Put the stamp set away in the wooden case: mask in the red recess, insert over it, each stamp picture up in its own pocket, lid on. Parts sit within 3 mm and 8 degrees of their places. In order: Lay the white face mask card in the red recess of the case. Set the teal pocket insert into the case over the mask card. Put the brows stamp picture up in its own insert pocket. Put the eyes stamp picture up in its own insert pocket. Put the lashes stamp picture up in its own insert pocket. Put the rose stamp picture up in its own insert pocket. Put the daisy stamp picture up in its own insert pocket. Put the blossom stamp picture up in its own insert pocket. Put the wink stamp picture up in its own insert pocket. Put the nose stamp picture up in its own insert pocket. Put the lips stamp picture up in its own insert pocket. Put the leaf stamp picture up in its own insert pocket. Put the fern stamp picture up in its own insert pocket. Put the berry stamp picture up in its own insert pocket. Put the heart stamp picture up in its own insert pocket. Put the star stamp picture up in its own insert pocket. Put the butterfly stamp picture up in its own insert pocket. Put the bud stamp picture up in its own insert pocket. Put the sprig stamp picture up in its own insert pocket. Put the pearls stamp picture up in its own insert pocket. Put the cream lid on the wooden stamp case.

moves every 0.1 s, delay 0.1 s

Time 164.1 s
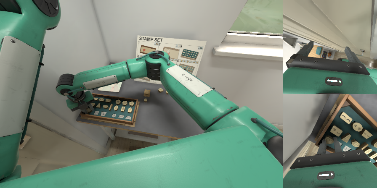C553 R428634324500600500583500556025e518569341 L417450262434552446500572569110e449511312 E488552

R501500499500500500507
hold
hold
R500494500
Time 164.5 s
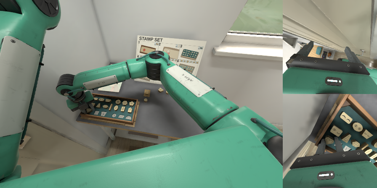C553 R428634324500600500583500556032e518569341 L417450262434552445500573569110e449511312 E488552

R500487500
R501483499
R501482499
R503485500
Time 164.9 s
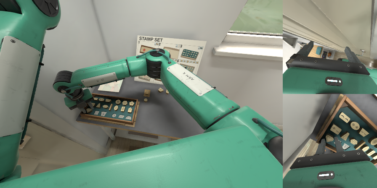C553 R428628324500600500583500556032e518566341 L417450262434552445500573569110e449511312 E488552

R507492500500502500500
R518497502500507500500
R534499504500512500500
R550499506500517500500
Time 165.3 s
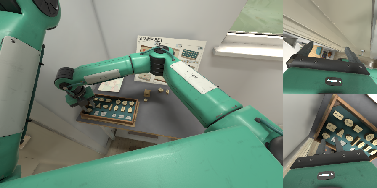C553 R435626325500600500588500548032e526565345 L417450262434552445501572569110e449511312 E488552

R559499508500521500500
R564499508500523500500
R566499508499524500500
R566499508499524499500
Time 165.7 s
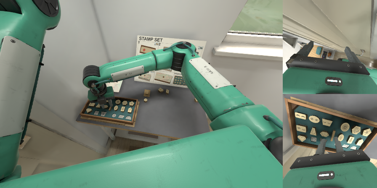C553 R461626328499600500598501517032e551564351 L417450262434552445500573569110e449511312 E488552

R565500508500524499500
R564500507500523499500
R564499508500523499500
R564499508500524499500
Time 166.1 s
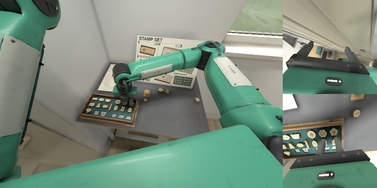C553 R489626332500600500598500483032e579564350 L417450262434552445500573569110e448511312 E488552

R565499508500524500500
R565500508499523500500
R564500508499523499500e567498470
R564499508500524499500e562494465
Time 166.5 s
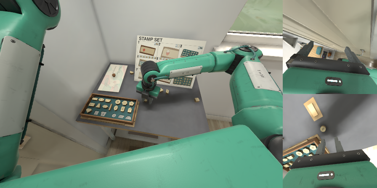C553 R516627335499600500586501450032e609564339 L417450262434552445500573569110e448511312 E488552

R564499507500524499500
R564499507500523499500
R563499508500523499500
R564499508500523499500
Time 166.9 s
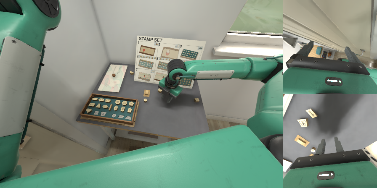C553 R544627339499600500563501423032e635563319 L417450262434552445500573569110e448511312 E488552

R563499508500523499500
R564500508500523499500
R563502508500523499500
R559506507500522499500
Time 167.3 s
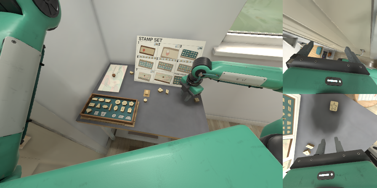C553 R572627343499600500533500406032e651562295 L417450262434552445500573569110e448511312 E488552

R552510506500519499500
R540511504500515499500
R524508502501509499500
R509504501
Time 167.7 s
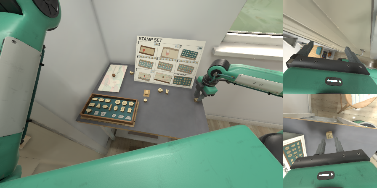C553 R589632345499600500511500401032e656561282 L417450263434552445500573569110e448511312 E488552

R502500500500501500500
hold
hold
hold
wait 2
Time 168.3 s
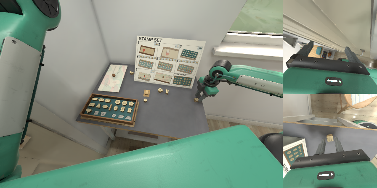C553 R590632345499600500510500401032e656561282 L417450263434552445500573569110e448511312 E488552

R498499499
hold
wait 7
R499503499500500499500
R499507498
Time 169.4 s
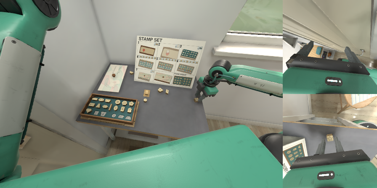C553 R590632345500600500510500401032e656562282 L417450263434552445500573569110e448511312 E488552

R499510498
R499511499
R499508499
R500504499501500500486
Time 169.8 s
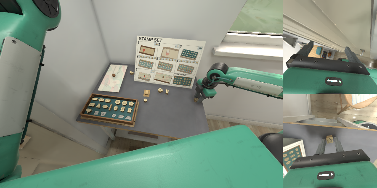C553 R590637345500600500510500401032e656562283 L417450263434552445500573569110e448511312 E488552

hold
hold
R499499499
hold
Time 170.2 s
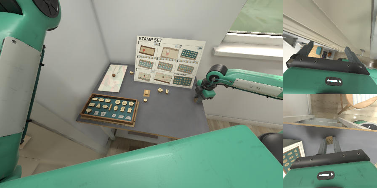C553 R590638345500600500510500401022e656562283 L417450263434552445500573569110e448511312 E488552

R496494499500499500494
R490488498500497500500
R476476496500494500500
R461468493500491500500e491497526
R448472492500488500500e484496540
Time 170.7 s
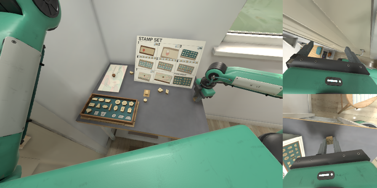C553 R583631344500600500517500401022e654562288 L417450263434552445500573569110e447511312 E488552

R442482491500486500500
R440492490500485500500
R439497489500485500500
R438499489500485500500
